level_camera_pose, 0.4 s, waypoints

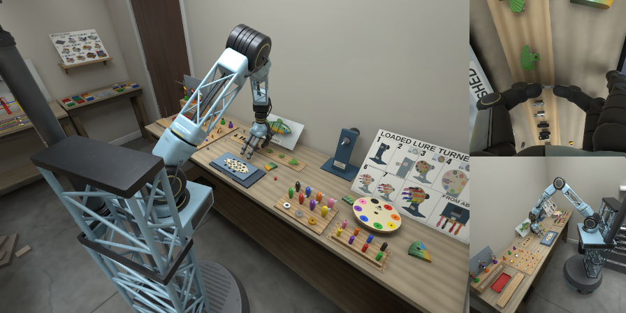R 119 749 1099, 0 100 0, -81 0 -59, 19, tips 0 -23 158, 30 112 167, 0 19 160, -30 110 168. Base. Camera 773, -3 59 81, 100 4 0
R530687525500600500419500441019t500500500i500500500m500500500r500500500 B500500500

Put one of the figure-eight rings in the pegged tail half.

R528687525500600500420500440004t500501499i500498501m500498498
